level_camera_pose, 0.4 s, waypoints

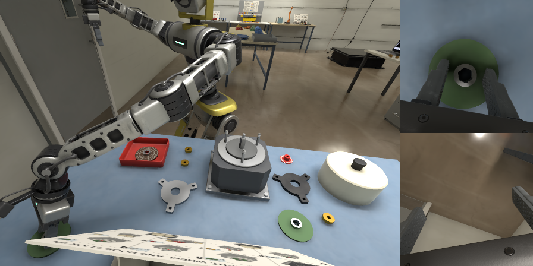R -506 167 1034, 0 100 0, 48 0 -88, 110. L -370 478 230, -29 91 -29, -73 -1 68, 44. Base. Camera 498, 1 57 82, 100 -2 0
R373542509500600500548500412110 L408620307471591471427499568044 B500500500

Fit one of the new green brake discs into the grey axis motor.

L408620307472591470427500568016
